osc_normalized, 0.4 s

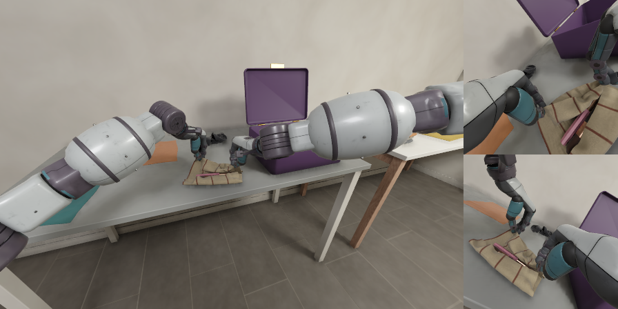R 817 -198 871, 34 12 -93, 94 3 35, 0, tips 22 56 150, 30 68 153, 7 66 152. L 930 -69 864, 9 -6 -99, -84 53 -11, 0, tips 20 -53 151, 29 -69 154, 6 -65 152. Base. Head -16 28. Camera 279 -25 1211, 85 -24 -47, -28 -96 0

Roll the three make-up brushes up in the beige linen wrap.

[0.000, 0.000, 0.000, 0.000, 0.000, 0.000, 1.00, 0.000, 0.000, 0.000, 0.000, 0.000, 0.000, 0.000, 0.000, 0.000, -0.113, 0.058, 0.114, -0.047, -0.037, 0.096, 1.00, 0.000, 0.000, 0.000, 0.000, 0.000, 0.000, 0.000, 0.000, 0.000, 0.000, 0.000, 0.000, 0.000, 0.000]
